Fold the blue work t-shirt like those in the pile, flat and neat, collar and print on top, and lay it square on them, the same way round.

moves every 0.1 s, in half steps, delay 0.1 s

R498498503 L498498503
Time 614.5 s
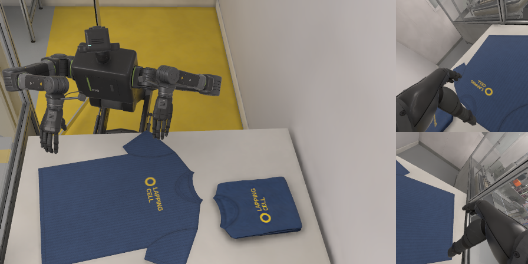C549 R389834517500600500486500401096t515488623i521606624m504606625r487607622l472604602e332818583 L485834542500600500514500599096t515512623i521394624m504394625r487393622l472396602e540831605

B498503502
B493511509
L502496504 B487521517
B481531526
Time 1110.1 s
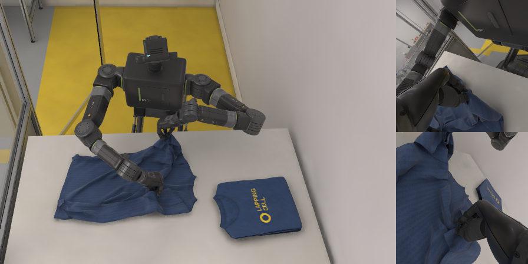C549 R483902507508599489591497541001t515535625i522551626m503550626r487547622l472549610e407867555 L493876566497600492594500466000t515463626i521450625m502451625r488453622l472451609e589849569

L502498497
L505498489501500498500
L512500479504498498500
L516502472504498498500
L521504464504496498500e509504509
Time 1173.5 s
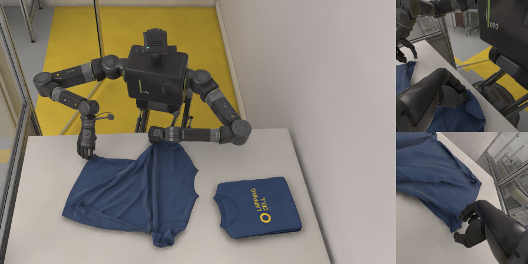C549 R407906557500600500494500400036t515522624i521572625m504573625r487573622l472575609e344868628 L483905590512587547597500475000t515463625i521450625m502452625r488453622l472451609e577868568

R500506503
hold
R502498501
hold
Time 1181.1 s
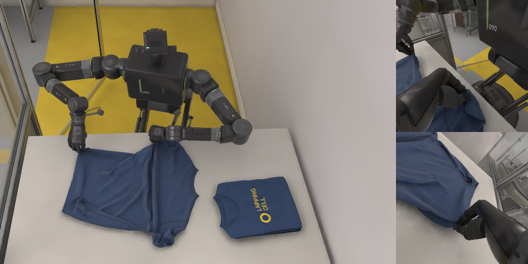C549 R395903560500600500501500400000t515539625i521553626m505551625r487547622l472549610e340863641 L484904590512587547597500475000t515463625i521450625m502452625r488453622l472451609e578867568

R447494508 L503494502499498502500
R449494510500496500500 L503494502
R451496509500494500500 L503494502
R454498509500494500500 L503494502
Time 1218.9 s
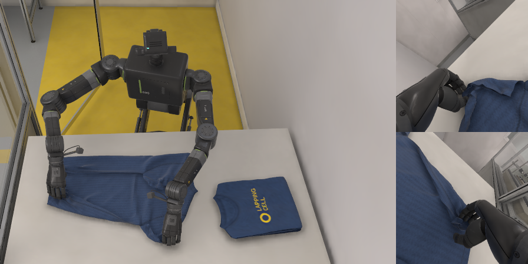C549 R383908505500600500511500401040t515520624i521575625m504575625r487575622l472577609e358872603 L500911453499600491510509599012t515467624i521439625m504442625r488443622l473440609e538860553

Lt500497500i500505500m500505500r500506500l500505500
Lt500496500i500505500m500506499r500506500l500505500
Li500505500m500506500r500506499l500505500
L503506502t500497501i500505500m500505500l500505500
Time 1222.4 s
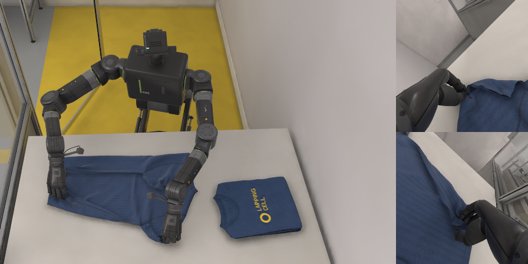C549 R384908505500600500511500401029t515525624i521570625m504569625r487568622l472570609e358873603 L500911453499600491510509599000t515456624i522449626m507453625r487453621l473451609e538861553

Rt500504500i500496500m500495500r500495500l500495500
R502498501t500504500i500496500m500495500r500495500l500495500
Rt500504500i500496500m500495500r500495500l500495500
Rt499504500i500496500m500495500r500495500l500495500
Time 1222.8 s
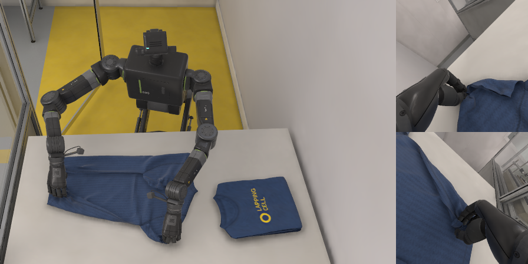C549 R384909505500600500511500401018t516530624i521565625m504562625r487562622l472563609e358873603 L500911453499600491510509599000t515456624i522449626m507453625r487453621l473451609e538861553

Rt499504500i500496500m500495500r500495500l501495500
Rt500505500i500496500m500495500r500495500l501495500
Rt500505500i500496500m500495500r500495500l500495500
Rt500505500i500496500m500495500r500494500l500495500
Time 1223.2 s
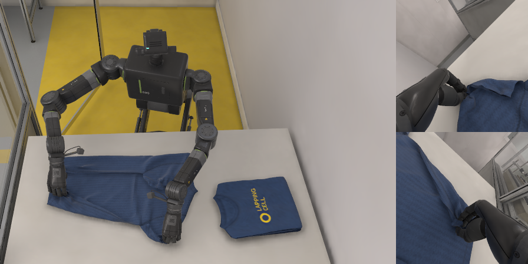C549 R384909505500600500511500401007t515535625i521560625m504556625r487556622l473557609e358873603 L500911453499600491510509599000t515456624i522449626m507453625r487453621l473451609e538861553

Rt500505500i500495500m500495500r500494500l500495500
Rt500505500i500495500m500495500r500494500l500495500
Rt500506500i500494500m500495500
Rt500507499i500493499
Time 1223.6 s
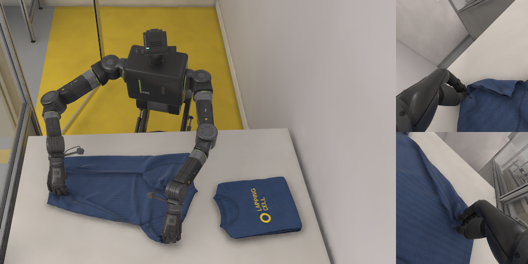C549 R384909505500600500511500401000t515539625i521556626m504550626r487548622l472550609e358873603 L500911453499600491510509599000t515456624i522449626m507453625r487453621l473451609e538861553

Rt500508499i500492499
Rt500505498i499494498
Rt502518494i498490496m501494497
Rt503532487i498482493m501490495
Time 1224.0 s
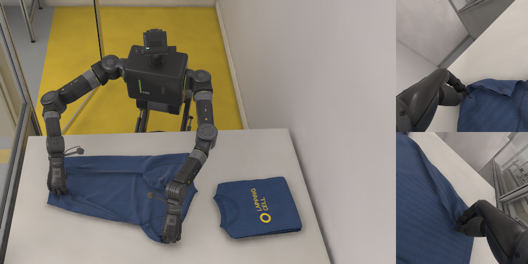C549 R384909505500600500511500401000t514539626i522554626m504549627r487547622l472549609e358873603 L500911453499600491510509599000t515456624i522449626m507453625r487453621l473451609e538861553

Rt505541481i498477490m501488493
Ri495478490
hold
Ri496477490
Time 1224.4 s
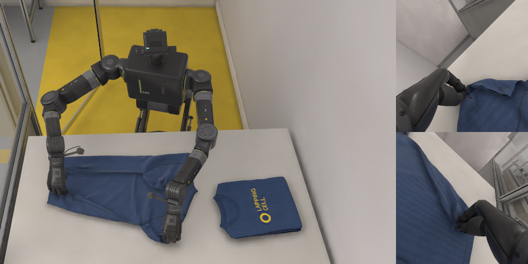C549 R384909505500600500511500401000t513545625i522553627m504549626r487547622l472549609e358873603 L500911453499600491510509599000t515456624i522449626m507453625r487453621l473451609e538861553

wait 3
R502496501 L505504504
R502492501 L506498502500500500500
R502486501 L507492500497500500500
R500482500498502499500 L506484499494500501500
R500478500 L504474498493500500500
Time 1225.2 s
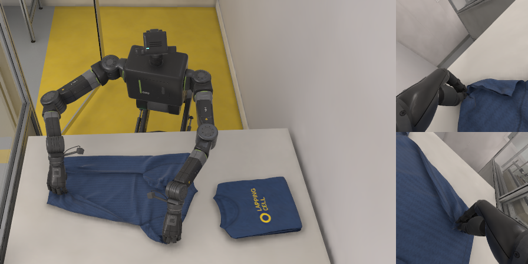C549 R384908505500600500511500401000t512545625i522553626m504549627r487547622l472549609e358873603 L500911453499600490510510599000t515456624i522449626m507454625r487453621l473451609e539860553

R498476499e502484494 L504468498493500500500
R498474496 L504466495492500501500
R496476492 L505468494489502502500
R500480490 L505474494489502502500
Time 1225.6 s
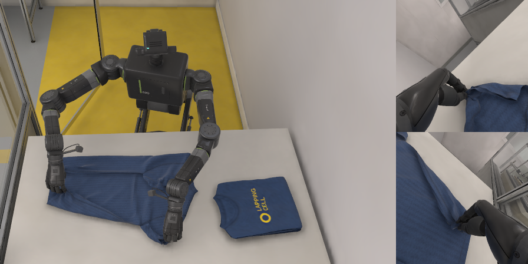C549 R383904504500600499510499401000t512545625i522553626m504549627r487547622l472549609e358870602 L501906451499599485510515598000t515456624i522449626m507454625r487453621l473451609e541858553

R498480489 L503476492489502502500
R500484490 L502480494492502501500
R499490494 L502484497492502501500
hold
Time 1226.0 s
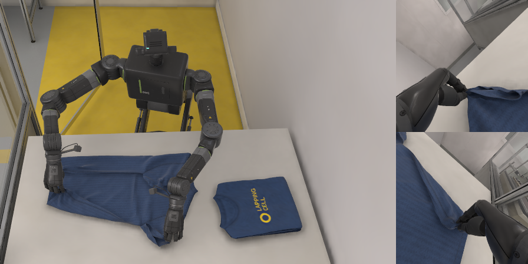C549 R383900502500600500510500401000t512545625i522553626m504549627r487547622l472549609e359868600 L501901449498598478511522597000t515456624i522449626m507454625r487453621l473451609e543857553

R500496500 L502496501
hold
hold
hold
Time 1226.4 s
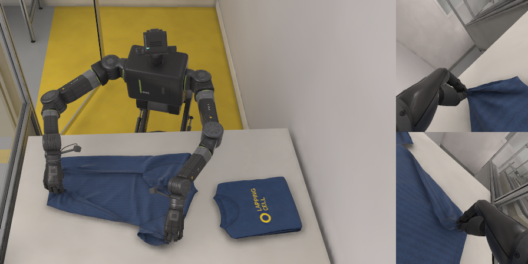C549 R383900501500600500510500401000t512545625i522553626m504549627r487547622l472549609e360868600 L501900449497597476512524596000t515456624i522449626m507454625r487453621l473451609e544857554

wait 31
R500492500
R497484498497500500500
R494476495496502499500
R489470492494502501500
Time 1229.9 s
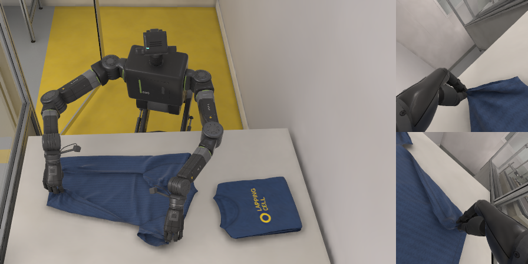C549 R382899501500600499510499401000t512545625i522553626m504549627r487547622l472549609e360868599 L501900449497597476512524596000t515456624i522449626m507454625r487453621l473451609e544857554

R485466487494504501500 L502498501
R486466482493504500500 L502500501
R483470475490506500500
R483478468488506499500 L500500500497500500500
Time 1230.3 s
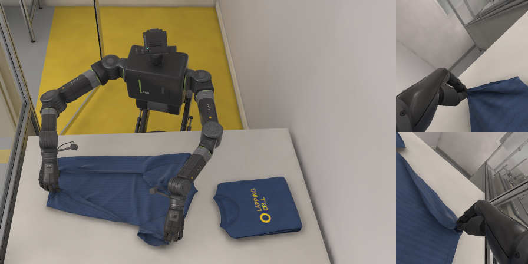C549 R379893498500600495508495400000t512545625i522553626m504549627r487547622l472549609e360866598 L501900448497597476512524596000t515456624i522449626m507454625r487453621l473451609e543857553

R485488459487508501500 L500500500
R486494455486508499500
R486496448484508501500 L502500501
R487498446484510501500 L502500501
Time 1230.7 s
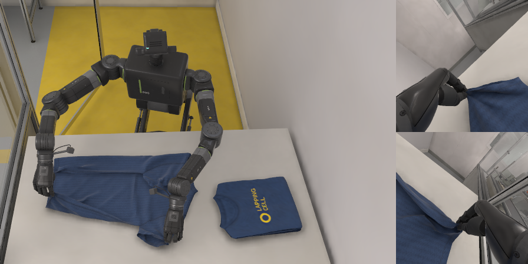C549 R376891489500599487503487401000t512545625i522553626m504549627r487547622l472549609e363865595 L501901448497597475512525596000t515456624i522449626m507454625r487453621l473451609e543858554

R492498447484510501500 L502500501497500500500
R492500450484508501500 L502500501
R496506455484506501500 L502500501
R498516459484506501500
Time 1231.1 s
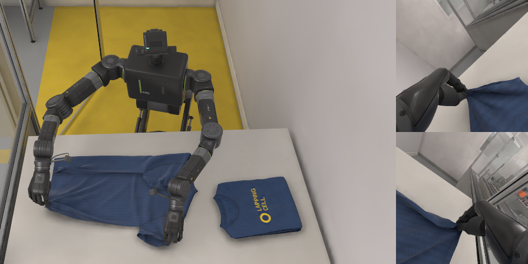C549 R374891478499597477497477403000t512545625i522553626m504549627r487547622l472549609e369865590 L501901447497597474511526596000t515456624i522449626m507454625r487453621l473451609e543858554

R500524463487506501500
R500526466489506502500 L502498501
R503526472489504502500 L502500501497500500500
R504526478490504500500
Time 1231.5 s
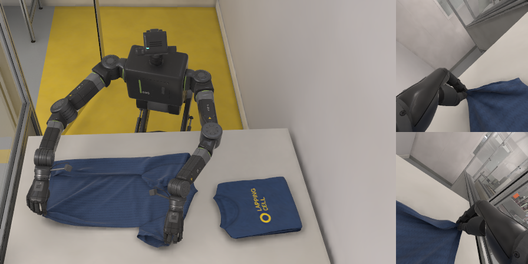C549 R373895470498595469494469405000t512545625i522553626m504549627r487547622l472549609e375867585 L501902447497597474512526596000t515456624i522449626m507454625r487453621l473451609e543858553

R503522482493504500500 L500498503
R503518485494504501500
R504512488494502501500 L500498503
R502510494494502501500 L500498503
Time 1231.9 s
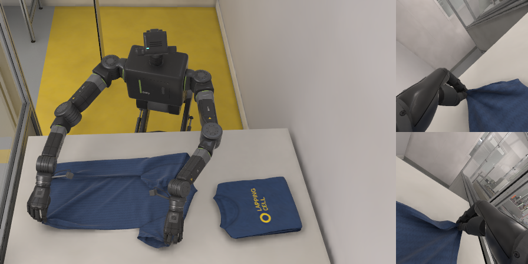C549 R373900465497593465491465407000t512545625i521553626m504549627r487547622l472549609e380869583 L501902447497596473511527596000t515456624i522449626m507454625r487453621l473451609e543859553

R503504500
R503500502
hold
hold
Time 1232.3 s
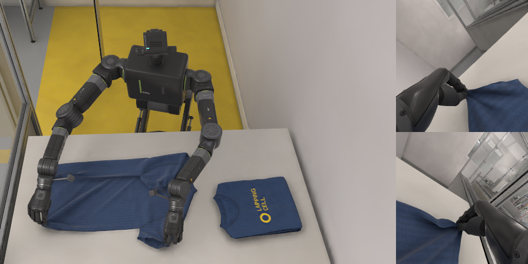C549 R374902463496593463491462408000t512545625i521553626m504549627r487547622l472549609e381870582 L501902447497596473511527596000t515456624i522449626m507454625r487453621l473451609e543859553

hold
hold
hold
R501496506
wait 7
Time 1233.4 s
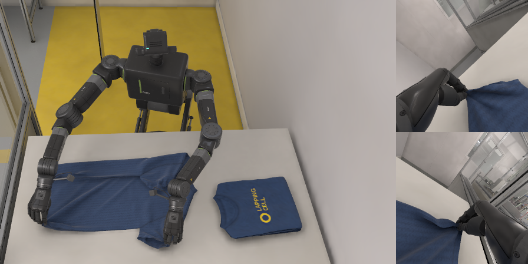C549 R373902464496593463491462408000t512545625i521553626m504549627r487547622l472549609e381870583 L501902447497596473511527596000t515456624i522449626m507454625r487453621l473451609e542859553

hold
hold
hold
hold
Li497521490
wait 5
R502496504 L501492506
R501494506 L500484507
R501492508500498500500 L500476510
R501492508 L499470514500498500500
R500492510500498500500 L500464517
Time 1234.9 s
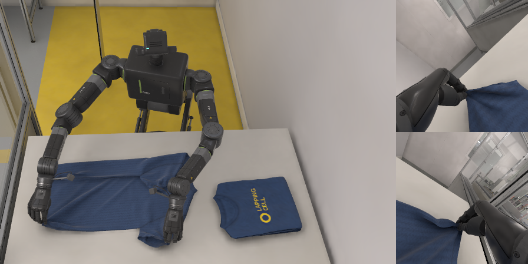C549 R374901464496593463492463408000t512545625i521553626m504549627r487547622l472549609e380870583 L501899448497596473511527596000t515456624i522449626m507454625r487453621l473451609e544858554

R502490511500498500500 L499458522
R499488514 L498454526e523474506
R501488516500498500500 L498452533e527472507
R500488517500496500500 L496446539499498502500e530472507
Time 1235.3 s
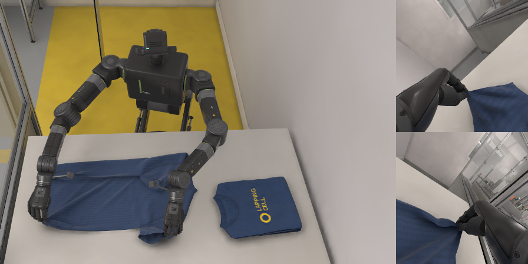C549 R373900466497593463492463408000t512545625i521553626m504549627r487547622l472549609e378870584 L501891452497596473511527596000t515456624i522449626m507454625r487453621l473451609e548854554

R500488517e483496510 L496446546e530474509
R502486518498496499500 L494446553500498500500
R500486520498496499500 L495446558
R499490522498496499500 L495452565
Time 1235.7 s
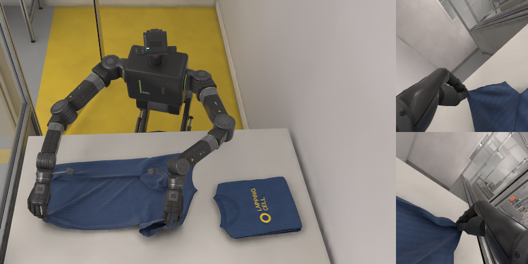C549 R373898469498593462495462408000t512545625i521553626m504549627r487547622l472549609e374870587 L499881461497596472509528596000t515456624i522449626m507454625r487453621l473451609e556848557

R499490522497496500500 L494456570502498501500
R501490523 L493462571
R501492523498496499500 L493468571503498500500e527480514
R498494523498496499500 L492474573e522478514
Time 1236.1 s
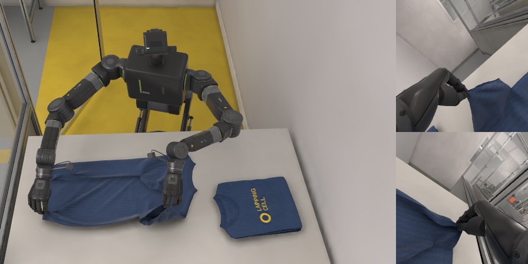C549 R373897473499592461497461408000t512545625i521553626m504549627r487547622l472549609e369871591 L498873474497596472508528596000t515456624i522449626m507454625r487453621l473451609e563844560

R500494524 L490478575503498500500
R498492526497496500500 L492480576
R500496527 L494486577503498500500
R498498526498496499500 L492490576
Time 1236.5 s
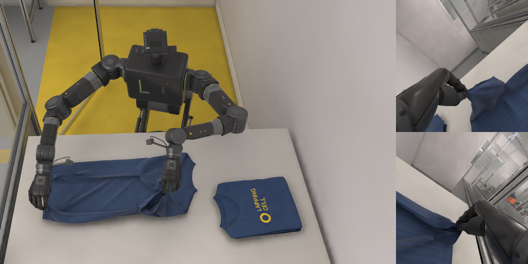C549 R373896477500592460499460408000t512545625i521553626m504549627r487547622l472549609e365872595 L497869489498596473507527596000t515456624i522449626m507454625r487453621l473451609e569840563

R500498524498496499500 L492494576503500500500e513490509
R498500526499496502500 L492502576e515490511
R498500526499496502500 L491510577503500500500
R498500526 L492516576504500501500
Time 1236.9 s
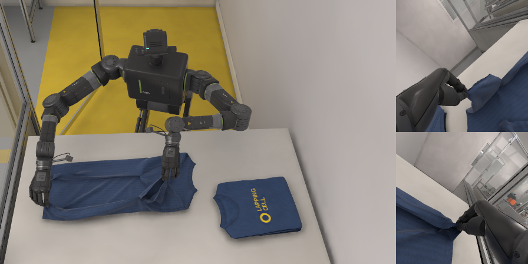C549 R372896482501591459502459409000t512545625i521553626m504549627r487547622l472549609e361874600 L495869504498597474506526596000t515456624i522449626m507454625r487453621l473451609e572839565

R500504524498496499500 L493520574
R501506523498496499500 L495524568
R499506522498496499500 L493526564
R499506522497496500500 L494532560e498504499
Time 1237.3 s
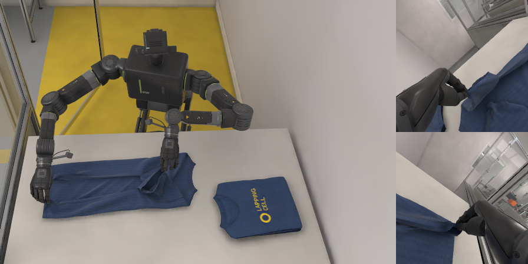C549 R372897486502591458504458409000t512545625i521553626m504549627r487547622l472549609e358875604 L493874518498597475506525597000t515456624i522449626m507454625r487453621l473451609e575840566

R499508522 L495540558
R500510520498496499500 L496546554
R502510518498496499500 L496548549
R499510514 L497546542
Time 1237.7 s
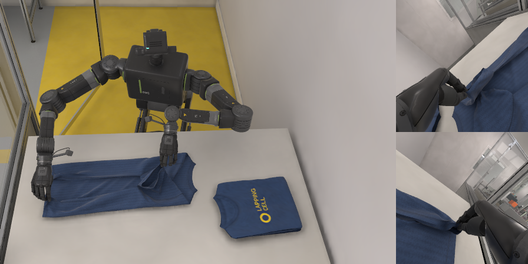C549 R372900490503590457506457410000t512545625i521553626m504549627r487547622l472549609e355877609 L492882529498597475506525597000t515456624i522449626m507454625r487453621l473451609e575842566

R501508513497498500500 L497540535
R502508511497496500500 L497536528
R500508510 L498532523
R501504508 L499528519e494510495
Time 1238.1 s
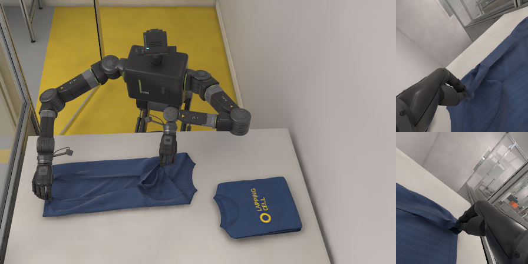C549 R372902492504590456508456411000t512545625i521553626m504549627r487547622l472549609e354878611 L491890535498597476506525597000t515456624i522449626m507454625r487453621l473451609e573846565

R501504508498498499500 L501526516
R503502507 L501522513
R501502506500498500500 L499520512
R499502504500498500500 L500516510
